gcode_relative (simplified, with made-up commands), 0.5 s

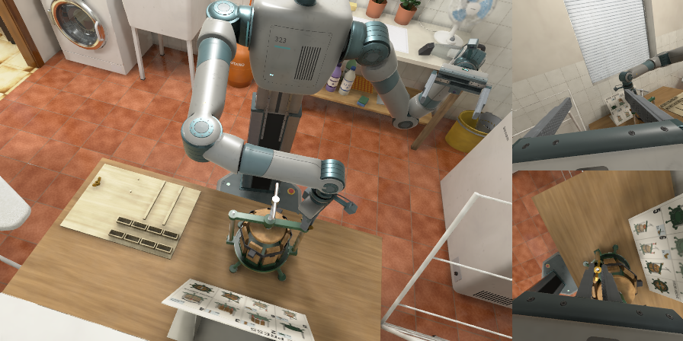R 562 99 267, 0 1 -100, 75 -66 0, 17. L 322 433 605, 87 -49 -7, -49 -86 -16, 128. Base. Camera 1039 -125 1148, -60 4 -80, -7 99 11

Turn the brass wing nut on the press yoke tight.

T1 G91 G1 X0.0 Y0.0 Z0.0 A-0.1 B-0.1 C-29.8 S0.0
